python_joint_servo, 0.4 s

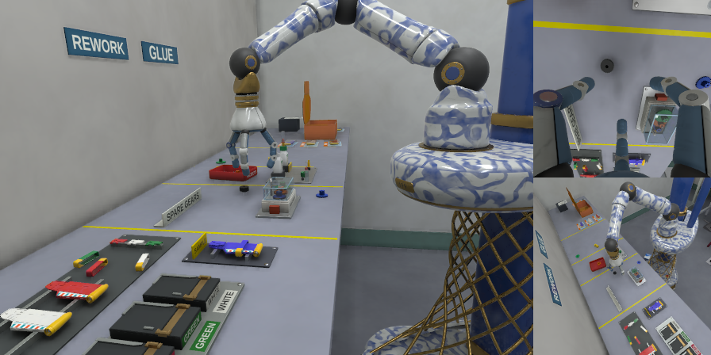R joints 62 53 56 95 -50 60 -112, 512 -204 80, 0 1 -100, -54 84 0, 88, tips 0 -52 146, 45 26 147, -45 25 147. Torso joints 526. Base. Camera 746 699 282, -28 -93 -25, -95 30 -4
arm.servo_j([1.078, 0.924, 0.980, 1.665, -0.865, 1.047, -1.953])
arm.gripper.move(0.088)
arm.move_thumb(0.000, -0.052, 0.146)
arm.move_index(0.045, 0.026, 0.147)
arm.move_middle(-0.045, 0.025, 0.147)
torso.move(0.526)
base.move(0.000, 0.000, 0.000)

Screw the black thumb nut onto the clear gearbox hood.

arm.servo_j([1.082, 1.050, 0.943, 1.554, -0.950, 1.045, -2.226])
arm.move_index(0.046, 0.026, 0.147)
arm.move_middle(-0.044, 0.026, 0.146)
